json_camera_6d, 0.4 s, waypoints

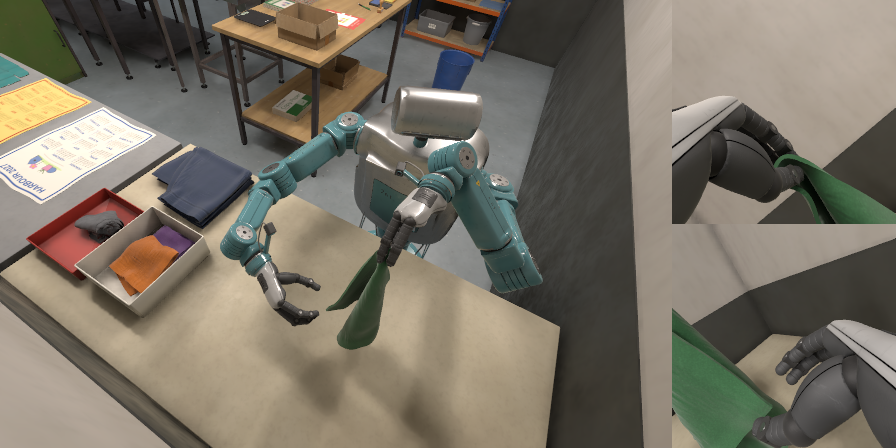R -51 174 718, 90 31 32, -5 78 -62, 49, tips 15 15 124, 21 79 126, 4 79 125. L 89 57 551, -41 88 25, 37 -9 93, 0, tips 18 -42 123, 21 -57 125, 4 -52 123. Base. Camera 1684, 7 -61 -79
{"right": {"position": [-0.051, 0.174, 0.718], "rotation": [0.438, -0.538, -0.720, -0.052, 0.784, -0.618], "gripper": 0.049, "thumb": [0.015, 0.015, 0.124], "index": [0.021, 0.079, 0.126], "middle": [0.004, 0.079, 0.125]}, "left": {"position": [0.089, 0.057, 0.551], "rotation": [-0.835, -0.470, 0.287, 0.368, -0.089, 0.926], "gripper": 0.000, "thumb": [0.018, -0.042, 0.123], "index": [0.021, -0.057, 0.125], "middle": [0.004, -0.052, 0.123]}, "base": [0.000, 0.000, 0.000]}

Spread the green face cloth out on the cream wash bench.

{"right": {"position": [-0.017, 0.189, 0.729], "rotation": [0.437, -0.538, -0.721, -0.053, 0.784, -0.618], "gripper": 0.034, "thumb": [0.015, 0.023, 0.124], "index": [0.021, 0.073, 0.125], "middle": [0.004, 0.075, 0.125]}, "left": {"position": [0.089, 0.057, 0.550], "rotation": [-0.835, -0.470, 0.287, 0.368, -0.089, 0.926], "gripper": 0.000, "thumb": [0.018, -0.058, 0.116], "index": [0.020, -0.045, 0.120], "middle": [0.004, -0.052, 0.122]}, "base": [0.000, 0.000, 0.000]}
